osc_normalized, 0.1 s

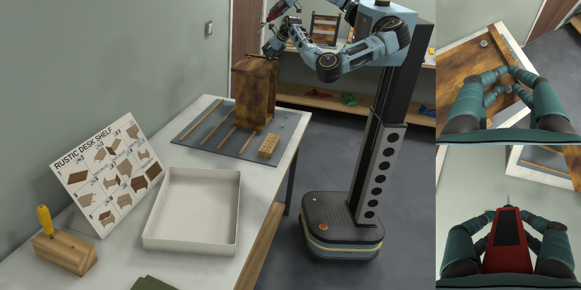R 457 -438 514, 74 -6 -67, 8 100 0, 35, tips 19 -27 129, 19 24 129, -19 25 130, -19 -24 130. L 510 -97 382, 35 -53 -77, -80 -59 5, 0, tips 19 5 130, 19 -8 130, -19 -12 131, -19 14 131. Base. Camera 711 1585 869, 2 -86 -52, -100 -3 1

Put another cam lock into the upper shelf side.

[0.000, 0.000, 0.000, 0.000, 0.000, 0.000, 0.65, 0.000, 0.000, 0.000, 0.000, 0.000, 0.000, 0.000, 0.000, 0.000, 0.000, 0.000, 0.000, 0.000, -0.001, -0.003, 0.000, 0.000, 0.000, 1.00, 0.000, 0.000, 0.000, 0.000, 0.000, 0.000, 0.000, 0.000, 0.000, 0.000, 0.000, 0.000, 0.000, 0.000, 0.000]
